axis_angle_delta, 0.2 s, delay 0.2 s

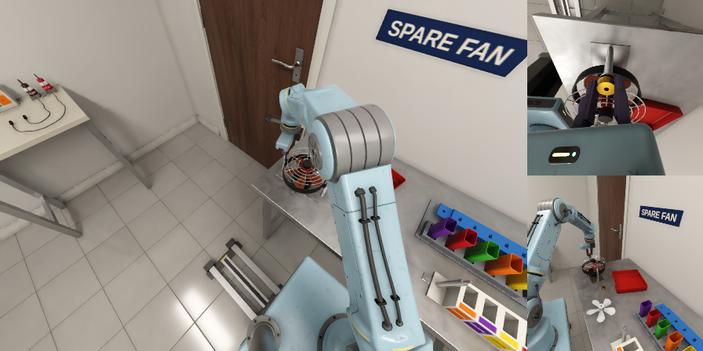R 417 497 130, -1 1 -100, 95 31 0, 23. Camera -7 233 661, 42 38 -83, 67 -74 0

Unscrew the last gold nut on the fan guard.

position: -0.7 0.6 0.0; rotation: 0.01 -0.01 1.00 54.8; gripper: 0.0
